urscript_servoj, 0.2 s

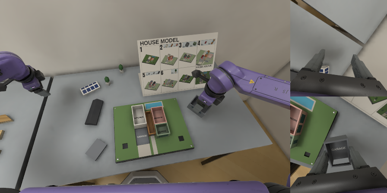R joints 107 71 71 128 56 97 -19, 427 -256 932, 13 -1 -99, 71 -70 10, 59. L joints 138 71 29 98 -74 -72 -17, 545 482 933, 31 16 -94, 81 46 35, 76. Torso joints 730. Base. Head -1 55. Camera 122 -2 1435, 57 -1 -82, -3 -100 0
servoj([1.8608, 1.2474, 1.2412, 2.2341, 0.9822, 1.6844, -0.3269]) # right
rq_move(94) # right
servoj([2.4155, 1.2432, 0.5148, 1.7020, -1.2900, -1.2503, -0.3050]) # left
rq_move(48) # left
set_torso([0.730])
set_base([0.000, 0.000, 0.0000])
set_head([-0.0252, 0.9589])

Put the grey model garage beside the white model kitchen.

servoj([1.8137, 1.0920, 1.2993, 2.3019, 1.0108, 1.6668, 0.0718]) # right
rq_move(121) # right
servoj([2.4156, 1.2435, 0.5152, 1.7011, -1.2889, -1.2507, -0.3065]) # left
set_base([0.000, 0.000, 0.0003])
